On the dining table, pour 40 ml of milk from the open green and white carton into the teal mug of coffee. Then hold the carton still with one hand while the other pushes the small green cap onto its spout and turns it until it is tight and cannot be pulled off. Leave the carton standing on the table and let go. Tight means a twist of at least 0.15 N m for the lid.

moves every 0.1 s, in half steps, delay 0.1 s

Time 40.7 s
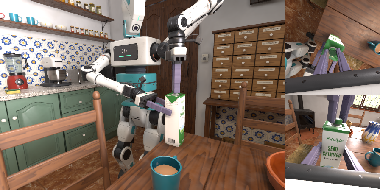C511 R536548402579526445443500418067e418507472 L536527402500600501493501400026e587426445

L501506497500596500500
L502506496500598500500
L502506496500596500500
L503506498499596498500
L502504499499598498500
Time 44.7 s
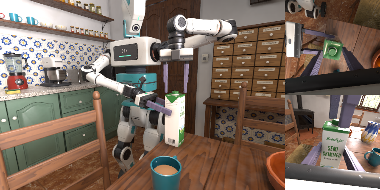C511 R536548402579526444442500418067e418508472 L536527402500600499597500475066e603460437

R499500498500500500540
R499500498500500500522
hold
hold
hold
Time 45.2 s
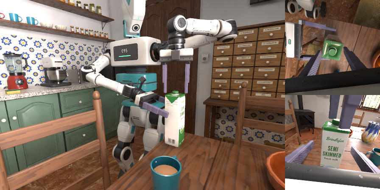C511 R536548402579525445443500418128e418508472 L536527402500600499597500474074e603460437

hold
L500498500
L500494500
R498500501 L500480500
R493498505 L498464501501500502540
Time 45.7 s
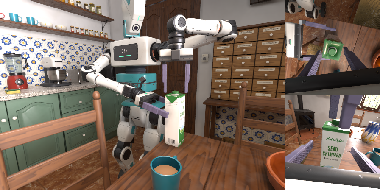C511 R536548402579526445443500418128e418508472 L536527402500600499597500474074e603460437

R479496515 L493446505501500502540
R464492525 L488434508500500500540
R451490534 L482438513499500498540e484526463
R442488540 L477448516500500500540e481502469
R437486543 L480462516502500499528e486474487
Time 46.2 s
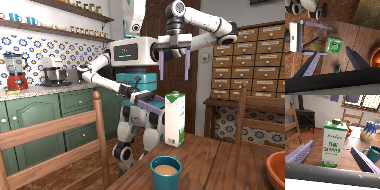C511 R528547408579526445443500418128e410506474 L533513404499600499597500474100e601464432

R437484543 L483474514e489454502
R449488535 L488486508
R465492524 L494494502
R483498514
hold
